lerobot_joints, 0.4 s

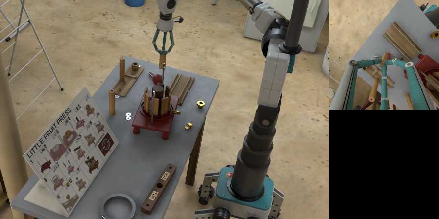R joints 110 43 -105 91 -81 89 126, 555 -184 180, 2 -7 -100, -19 98 -7, 5, tips 0 -14 199, 4 4 198, -6 4 198. Torso joints 335. Base. Camera 119 1560 1378, 17 -73 -66, -96 -28 7
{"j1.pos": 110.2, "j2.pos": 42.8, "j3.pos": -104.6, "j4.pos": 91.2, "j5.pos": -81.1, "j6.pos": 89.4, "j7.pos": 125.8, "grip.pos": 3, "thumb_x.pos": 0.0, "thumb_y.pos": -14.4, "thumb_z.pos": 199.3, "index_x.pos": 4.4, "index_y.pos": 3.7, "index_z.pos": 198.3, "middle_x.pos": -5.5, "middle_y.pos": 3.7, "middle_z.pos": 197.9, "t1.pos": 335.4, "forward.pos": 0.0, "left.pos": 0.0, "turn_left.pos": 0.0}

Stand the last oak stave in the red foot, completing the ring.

{"j1.pos": 114.4, "j2.pos": 29.2, "j3.pos": -99.3, "j4.pos": 87.2, "j5.pos": -75.3, "j6.pos": 94.1, "j7.pos": 116.1, "grip.pos": 0, "thumb_x.pos": 0.0, "thumb_y.pos": -2.1, "thumb_z.pos": 195.0, "index_x.pos": -2.6, "index_y.pos": -7.3, "index_z.pos": 194.3, "middle_x.pos": -0.5, "middle_y.pos": -3.3, "middle_z.pos": 194.9, "t1.pos": 336.0, "forward.pos": 0.0, "left.pos": -0.1, "turn_left.pos": 0.0}
